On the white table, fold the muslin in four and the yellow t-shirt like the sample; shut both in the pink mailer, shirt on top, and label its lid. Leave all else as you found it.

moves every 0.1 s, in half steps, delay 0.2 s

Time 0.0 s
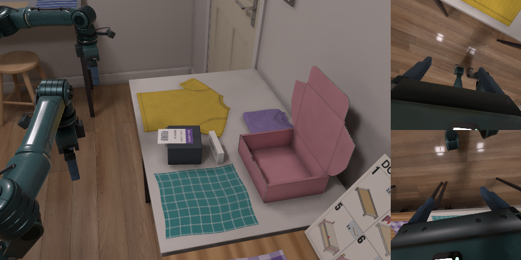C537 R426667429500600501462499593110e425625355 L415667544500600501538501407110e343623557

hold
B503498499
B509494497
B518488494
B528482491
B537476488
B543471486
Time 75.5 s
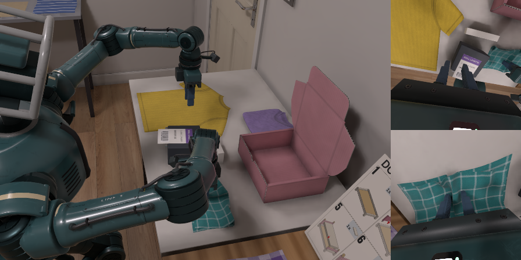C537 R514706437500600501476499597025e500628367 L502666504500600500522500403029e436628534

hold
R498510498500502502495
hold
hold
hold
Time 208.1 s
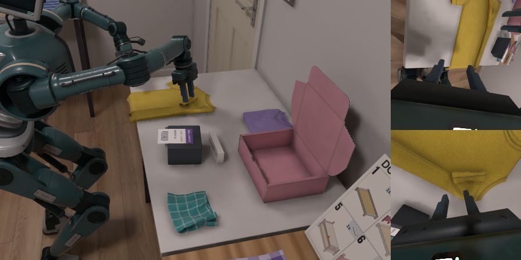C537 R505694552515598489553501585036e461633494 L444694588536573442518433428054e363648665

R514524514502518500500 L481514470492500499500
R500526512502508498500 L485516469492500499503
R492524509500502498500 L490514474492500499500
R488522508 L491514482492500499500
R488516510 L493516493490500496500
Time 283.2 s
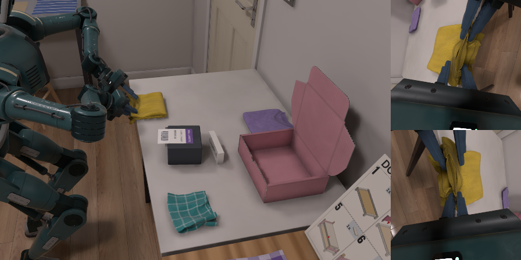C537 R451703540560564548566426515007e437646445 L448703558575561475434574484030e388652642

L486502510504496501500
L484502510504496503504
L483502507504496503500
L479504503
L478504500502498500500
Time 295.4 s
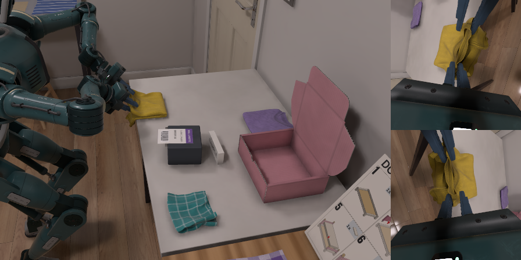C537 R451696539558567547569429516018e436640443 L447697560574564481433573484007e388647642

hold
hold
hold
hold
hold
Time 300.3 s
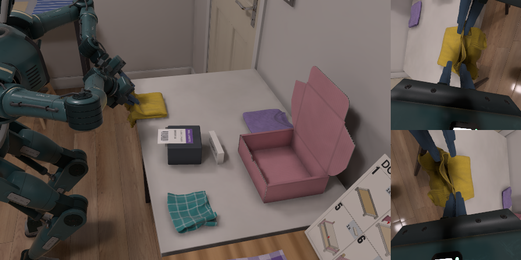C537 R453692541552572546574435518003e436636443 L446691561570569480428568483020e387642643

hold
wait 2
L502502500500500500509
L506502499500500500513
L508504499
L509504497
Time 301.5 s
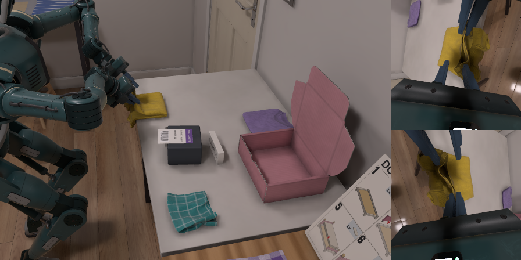C537 R454692541552572546574435518003e436635443 L449692560569569480428567483033e388642642

L504508499500500500494
L502504498
L500502498500500500491
L498502500
L498502500500500500493
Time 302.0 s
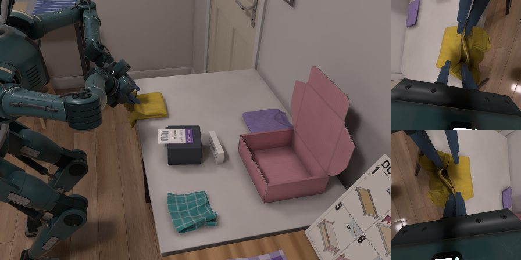C537 R454692541552572546574435518003e436635443 L450694560569569480428567483023e389644641

L498502500
L498502500500500500495
L498502500
L498502500500500500495
L498504500
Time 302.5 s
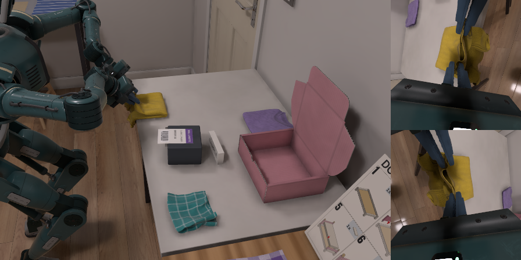C537 R454692541552572546574435518003e436635443 L449695560569569480428567483007e389644641

hold
hold
hold
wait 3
R504496501 L502494500e500490500
R508490501500500502500e498486500 L504488503500500502500e498482498
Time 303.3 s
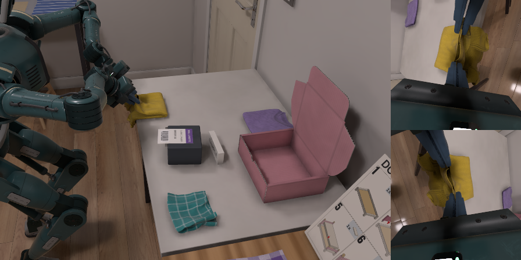C537 R454692541552572546574435518003e436635443 L449695560569569480428567483002e389644641

R510488502 L506484503499500504500
R510488504498500502500 L508484503499500504500
R512488504497500504500 L510482504499500504500
R513486504499500504500 L512480504501498504500
R516484503 L511480506501498504500
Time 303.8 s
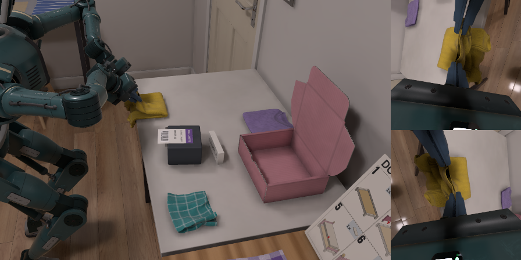C537 R456689541551573545575437518003e435633444 L450692560568571480426565483002e389641641

R518484503500500502500 L512480504499500504500
R517484505499500504500 L515478507499500506500
R517486505499500504500 L515476507
R520484503499500504500 L517476505501498506500
R521482506499500504500 L517478505501498506500
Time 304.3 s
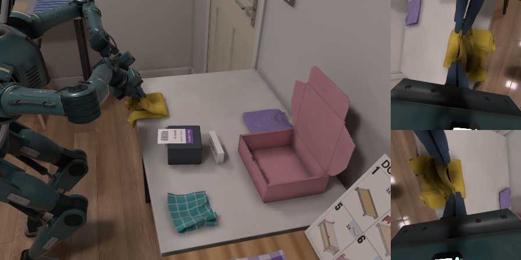C537 R460685542548575545577439519003e435630444 L454686562565574480424562482002e389637641

R523482506499502504500 L519478505499500506500
R523482506499500506500 L521476506499500506500
R523482506497500506500 L521476506499500506500
R525480506497500506500e500482510 L523476508499500506500
R525480508499500506500 L527476509497500508500
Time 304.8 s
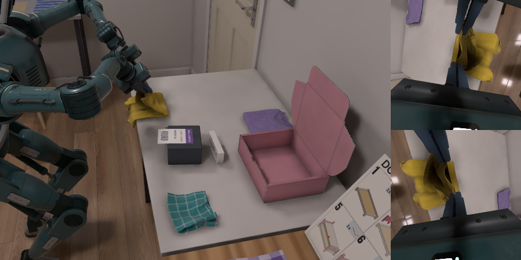C537 R467680544545578544580443519003e435628446 L460679563560577481420557481002e390632639

R527480507499500506500 L529474509497500508500
R527482507499500508500 L529476507499500506500
R527482507499500508500 L529478507499500506500
R527484507499500506500 L531480509499500506500
R529486507499500506500 L531482509499500506500
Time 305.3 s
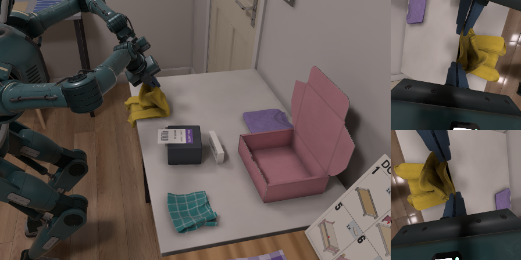C537 R474675545539581543584449520003e436625449 L467673565555581479417552480002e392630636

R529490507497500506500 L531486507499500508500e513492484
R529494507497500506500 L531490507497500508500e513492484
R529494507499502506500 L533492508
R529494507499502504500 L531496509499500504500
R529496507499500504500 L531496507499500504500
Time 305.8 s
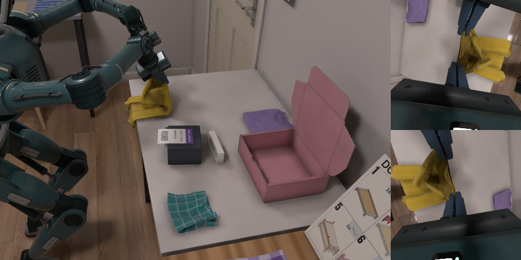C537 R482672547535584541586454521003e437625454 L476669568550584478414546480002e395628632

R527496507499500504500 L531496507499500504500
R527498507499500504500 L529496507499500504500
R527498507499500504500 L529496507499500504500
R525498506 L529498507499500504500
R525496506500500502500 L527498507499498504500
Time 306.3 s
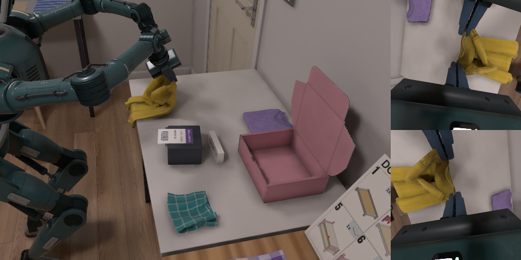C537 R489671549531586541588458521003e439627460 L484668569547585477412543480002e400629627

R523498508499500504500 L525498506499498504500
R523498506 L525498506
R521500506498500502500 L525500506498500502500
R519498505498500502500 L523500506498500502500
R517498505500500502500 L519500505499500504500
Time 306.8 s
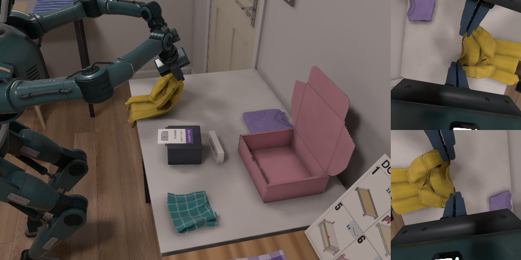C537 R496671550529587540589460521003e440628466 L491668571544587477411540479002e403631622

R518498503 L517500505
R516500503500500502500 L518498503500500502500
R513500504 L515500505
L510500502
R502500500
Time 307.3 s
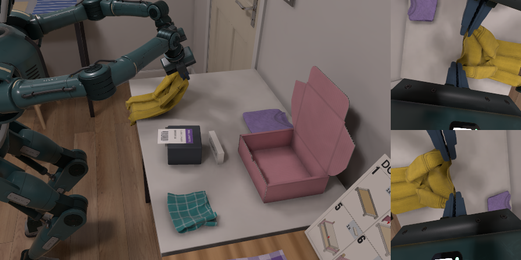C537 R500671551527588540590462522003e440629469 L496667572542588476410538479002e406631618

hold
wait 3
R502498500
R502498500500500502500
hold
hold
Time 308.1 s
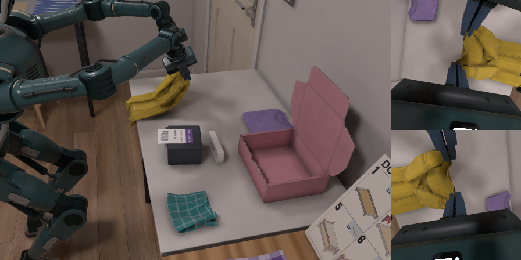C537 R501670552527588540590462522003e440629471 L497667572542588476410538479002e406632617

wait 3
R504500501 L504500501
R506500501500500498500 L506500503
R508500503 L508500501500500498500
R510500504500500498500 L510500502
R512500504501500496500 L512500504
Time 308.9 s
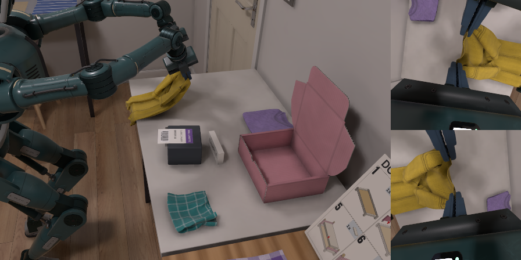C537 R501670552527588540590462522003e440630472 L497667573542588476410538478002e407632616

R512502502 L513500504500500498500
R512500502 L514500502
R512500504502500498500 L512502502502500498500
R510500504 L510502504502500498500
R508500501500500498500 L506500503
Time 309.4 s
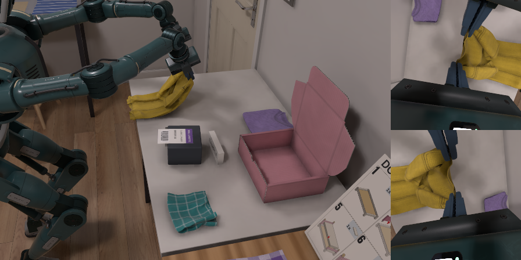C537 R504671552529587540589461521003e440630474 L500667573544587477411539479002e408632614

L504500501
hold
L500500500
hold
hold
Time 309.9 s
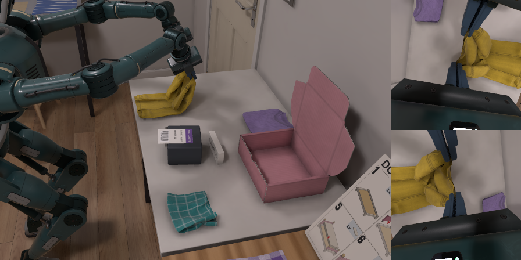C537 R506671553530586541589459521003e440631475 L502667574544587477411540479002e409632613

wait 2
R494500499 L494500499
R490500496500500498500 L488498498500500498500e491490515
R487498496 L486498498
R485498495 L485496495
R482498497 L483498495
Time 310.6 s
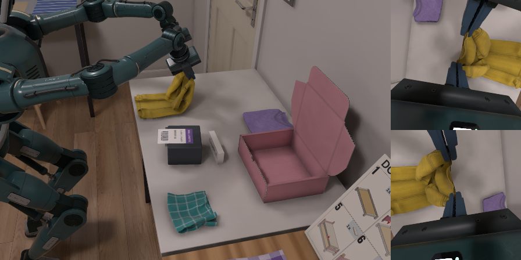C537 R504671552531586541588458521003e440630472 L500667574545586478411541479002e407631615

R483500495 L480498497500500498500
R481500495500500498500 L479500494
R479500494e496486477 L477498494500500498500
R479500494500500498500 L477498494
R477498494 L474498496500500498500
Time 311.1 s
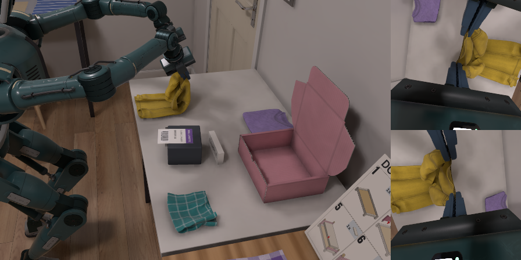C537 R499670551532586541588457521003e440628467 L495667572547586478412543479002e404630620

R475500494 L472500495
R475500494500500498500 L473500493500500498500
R475502494503500496500 L471502493501500496500
R473502493503500496500 L471504493501500496500
R473506493501500496500 L471506493501500496500
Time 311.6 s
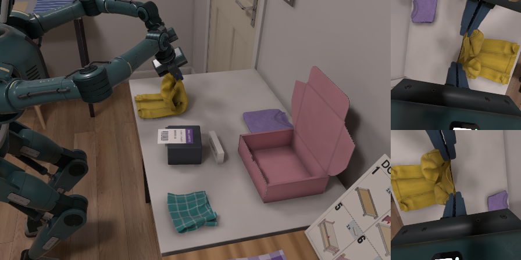C537 R492670550534585541587455521003e439626461 L487667571549584478413545479002e400629626

R471508493501500496500 L469508493501500496500
R473510493501500496500 L469510493501500494500
R473510493501500494500 L471512493e485492516
R475512494501500494500 L475512494501500496500e485496516
R477514494501500496500 L477512494501500494500e487500514
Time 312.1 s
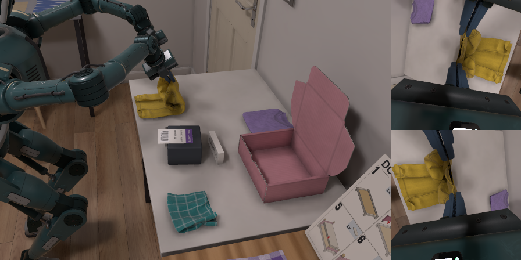C537 R485672548537583542585452520003e438626456 L480669569552582479415549480002e397629631

R481514495501500496500 L477514494
R481514495501500496500 L477516494503500496500
R481516495501500496500 L479518494503500496500
R483518495503500496500 L481518495501500496500
R485518495503500496500 L482518497501500496500
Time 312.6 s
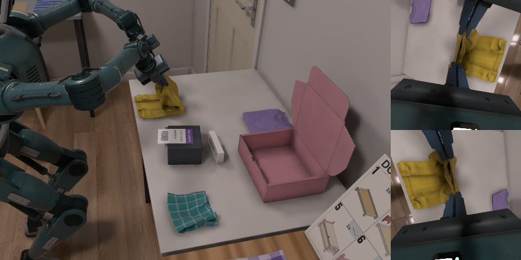C537 R479676547541581543583448520003e437626452 L473673567556580480417552480002e394629634

R487518496501500496500 L484518497501500496500
R486518498501500496500 L486518498501500496500
R488518498501500496500 L487518496501500496500
R490516498 L488518496
R490516498500500498500 L490516498500500498500
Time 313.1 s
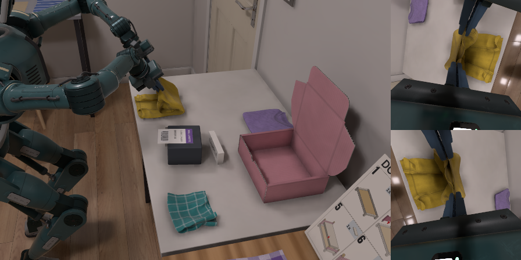C537 R475680546544578544581444519003e436627449 L469678566559578480419556481002e392631637

R492514497 L492512499500500498500
R494510497500500498500 L494510499500500498500
R496506499 L496508499502500498500
hold
hold
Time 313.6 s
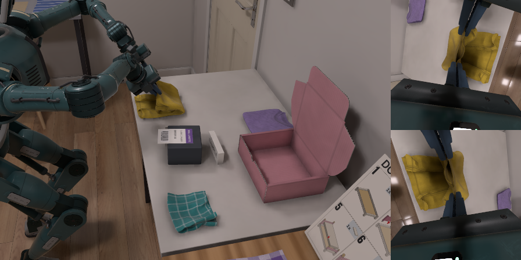C537 R473684545545577544580443519003e436629448 L467681566560577480420557481002e391633638

hold
R502494500 L500494500
R502490500 L502488500
R502484500 L502484500500500502500
R504482501500500502500e497486504 L504482501
R504480501e497484504 L506478501498500502500
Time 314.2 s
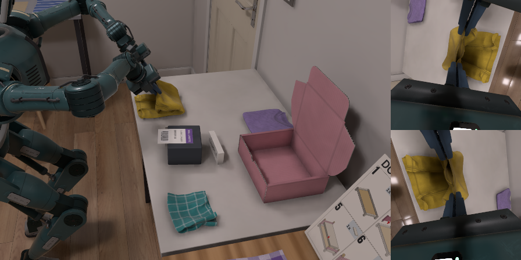C537 R474683545545578544580443519003e436629448 L467680566560578481420557481002e392633638

R504480501500500502500 L506476501498500502500
R506478501500500502500 L506478503499500504500
R508476501499500504500 L508478501
R508476503 L510476502499500504500
R508478503498500502500 L510476502
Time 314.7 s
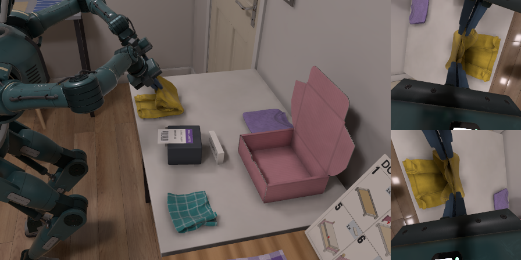C537 R475677546544579544581444519003e436626449 L468674566558579480419555481002e392630637

R510480502498500502500 L512478504500500502500
R510480502499500504500 L513480504500500502500e501486494
R512482502 L512482502499502504500
R510484504500500502500 L512484502
R508488503500500502500 L510488502500500502500
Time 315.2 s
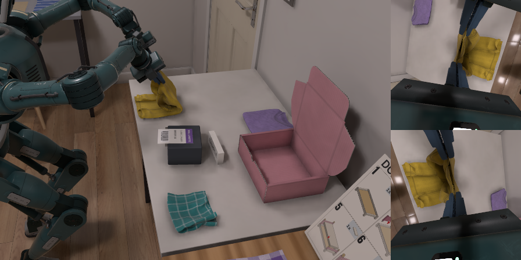C537 R478671546541580543583447519003e436623451 L472668567556581479417552481002e393627635

R508490501 L508490501
hold
L502498502
hold
hold
